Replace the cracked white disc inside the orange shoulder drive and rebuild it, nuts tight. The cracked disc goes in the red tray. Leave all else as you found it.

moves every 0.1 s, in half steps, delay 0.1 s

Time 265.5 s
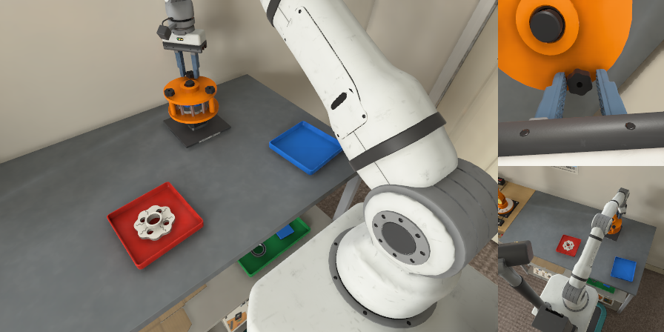C546 R455601440500600500403500522032e506517366

hold
R500500498500508500468
R500500498500522500500
R500498500500558500500
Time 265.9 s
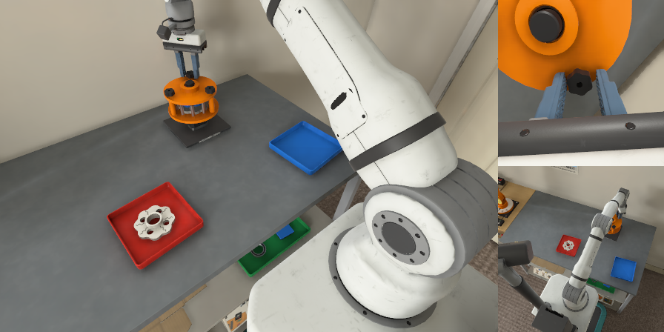C546 R455601440500600500404500528030e506516366

R500498500500592500500
R498498502500612500500
R498498502500618500500
R498498502500620500500
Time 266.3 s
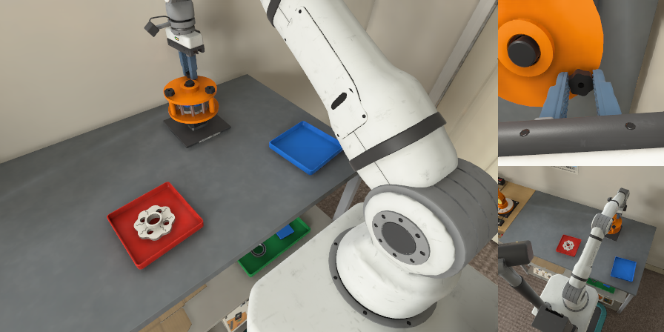C546 R455601440500600500444500583025e506517366

R498498500500618500500
R498498500500618500500
R498498500500618500500
R498498500500618500500
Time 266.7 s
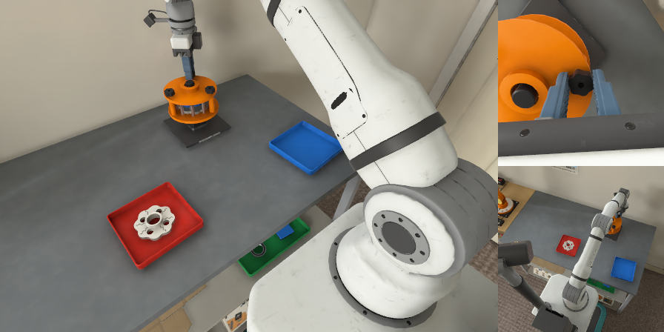C546 R455601440500600500522500597025e506517366

R498498500500618500500
R498498500500618500500
R498498498500616500500
R498498498500598500500
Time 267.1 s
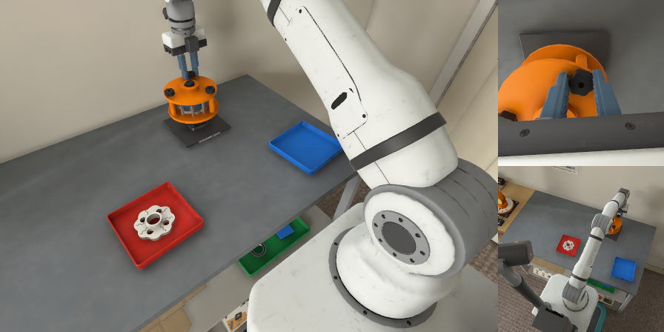C546 R455601440500600500580500559025e506516366

R498498498500580500500
R498498498500568500500
R498498498500566500500
R498498498500566500500
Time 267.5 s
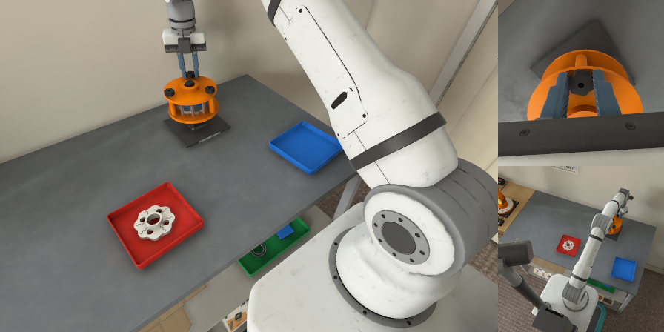C546 R456601440500600501600500502025e507516366

R497498497500566500500
R497498497500566500500
R497498497498566500500
R497498497498566500500
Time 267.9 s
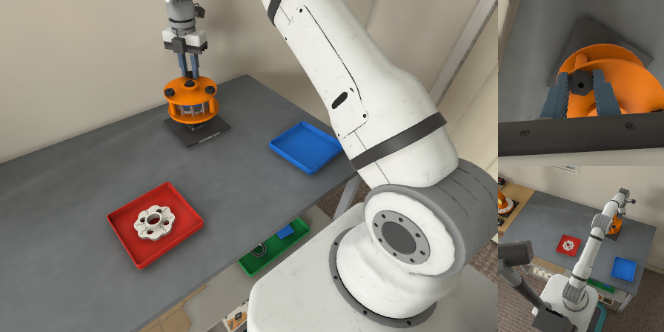C546 R456601440500600501593501464025e507516366

R497498497500564500500
R497498497500552500500
R497498497500536500500
R496498499498528502500
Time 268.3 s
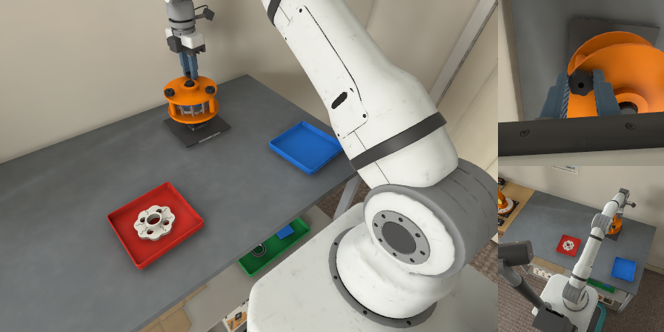C546 R456601440500600501572500431025e506516366

R500500500500490500500
hold
hold
hold
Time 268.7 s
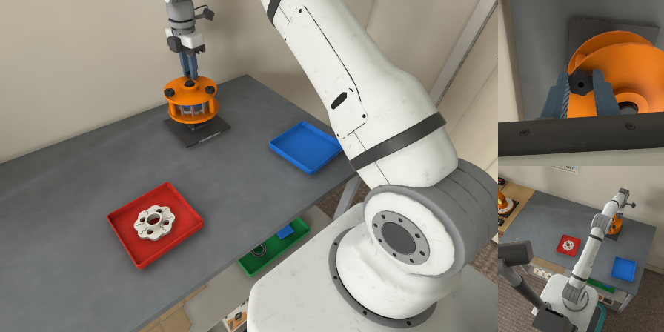C546 R456601440500600501575500434025e507516366

hold
R500500500500500500512
hold
hold
hold
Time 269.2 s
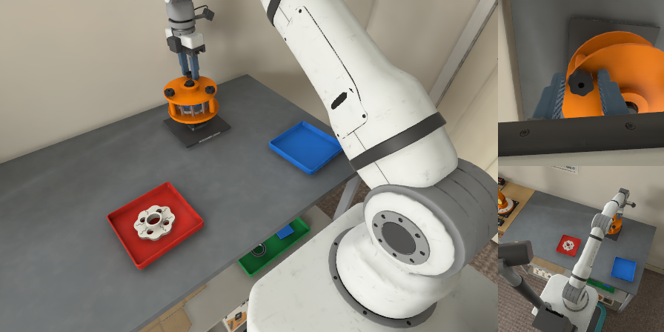C546 R456601440500600501575500434036e506516366

R500488498
R500468498
R501438496500500500530
R503410495
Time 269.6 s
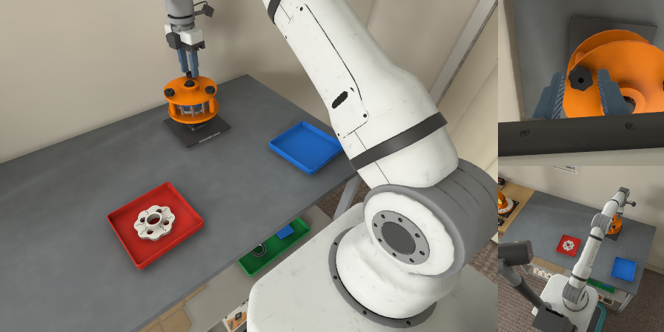C546 R456596440500600501575500434036e507514365

R512396482
R524396462
R539418441
R549446427
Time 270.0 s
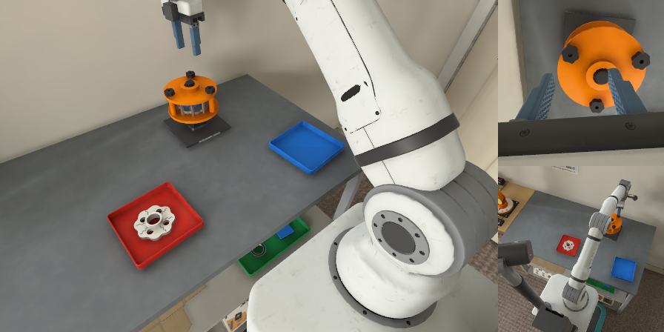C546 R460576433500600501575501434067e512502357

R548476429
R539494443
R524504464
R510504484
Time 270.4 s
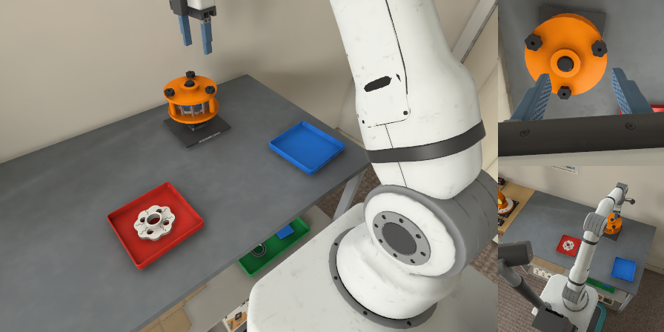C546 R468574422500600501575501434066e519490347

hold
hold
hold
hold
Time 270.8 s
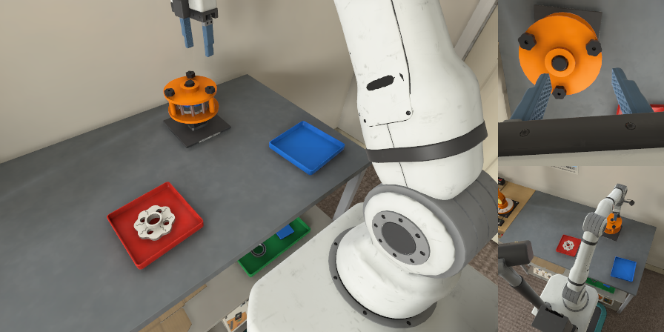C546 R468574421500600501575500434066e519490347

hold
hold
hold
hold
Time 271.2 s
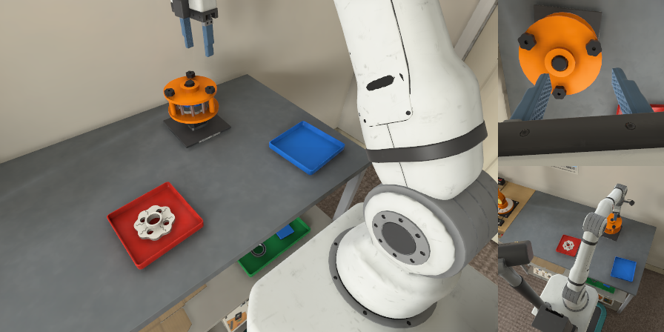C546 R468574421500600501575500434066e519490347

hold
hold
hold
hold
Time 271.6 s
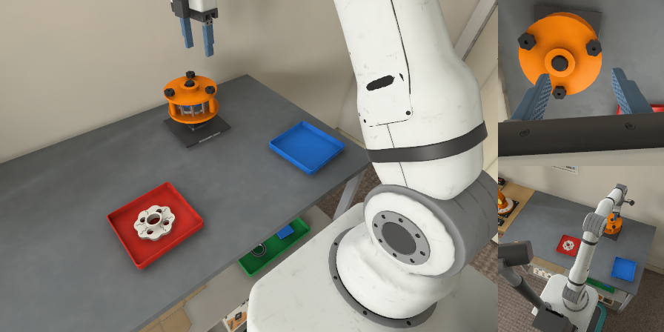C546 R468574421500600501575500434066e519490347

done
